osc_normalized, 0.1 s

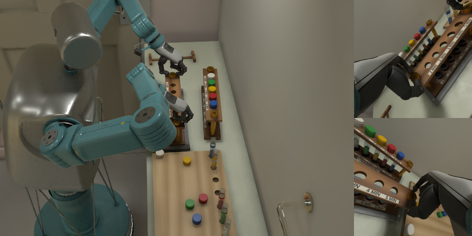R 445 -60 112, 4 -2 -100, 96 -29 4, 12, tips 11 28 106, 19 66 107, 7 44 64. L 450 193 112, 3 -1 -100, -96 29 -3, 12, tips 22 -28 106, 18 -65 107, 7 -44 64. Base. Camera 367 -965 1066, 6 70 -72, 100 -8 0

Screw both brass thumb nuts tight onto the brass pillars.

[-0.003, 0.004, 0.044, 0.000, 0.000, 0.000, 0.73, 0.000, 0.000, 0.000, 0.000, 0.000, 0.000, 0.000, 0.000, 0.000, 0.002, -0.001, 0.043, -0.005, 0.004, -0.006, 0.71, 0.001, 0.007, 0.003, 0.000, 0.000, 0.000, 0.000, 0.000, 0.000, 0.000, 0.000, 0.000]
